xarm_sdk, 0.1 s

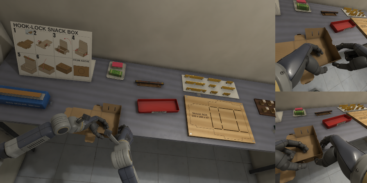R 546 -163 37, 28 45 -85, 80 -59 -5, 50, tips 15 14 124, 24 79 125, 6 79 126, -10 40 66, -22 39 59. L 550 -98 29, -29 -69 -66, -95 11 30, 50, tips 15 -14 124, 24 -79 125, 6 -80 125, -10 -40 66, -21 -39 60. Base. Camera 236 -171 884, 57 -8 -82, 8 -99 15
right.set_servo_cartesian([545.5, -163.0, 37.0, -176.4, -31.7, 51.7])
right.set_gripper_position(444)
right.move_thumb(15.4, 13.7, 124.3)
right.move_index(23.7, 78.9, 124.8)
right.move_middle(6.2, 79.0, 125.5)
right.move_ring(-9.7, 40.3, 66.0)
right.move_little(-21.6, 39.0, 59.4)
left.set_servo_cartesian([550.1, -97.7, 29.3, 155.3, -43.5, -79.0])
left.set_gripper_position(446)
left.move_thumb(14.9, -14.0, 124.5)
left.move_index(23.8, -79.1, 125.3)
left.move_middle(6.4, -79.9, 125.3)
left.move_ring(-9.6, -40.0, 65.9)
left.move_little(-20.8, -39.0, 59.6)
base.move(0.0, 0.0, 0.0)

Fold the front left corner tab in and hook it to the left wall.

right.set_servo_cartesian([545.2, -163.4, 35.1, -176.3, -31.7, 51.9])
right.set_gripper_position(438)
right.move_thumb(15.9, 14.4, 124.3)
right.move_index(24.0, 79.8, 125.6)
right.move_middle(6.2, 78.8, 125.2)
right.move_ring(-9.8, 39.7, 66.1)
right.move_little(-21.4, 39.0, 59.2)
left.set_servo_cartesian([548.9, -98.5, 23.5, 154.6, -42.9, -78.6])
left.set_gripper_position(493)
left.move_thumb(15.2, -14.9, 124.4)
left.move_index(23.8, -79.2, 125.3)
left.move_middle(5.1, -89.7, 127.3)
left.move_ring(-9.7, -39.9, 66.1)
left.move_little(-21.4, -39.1, 59.6)
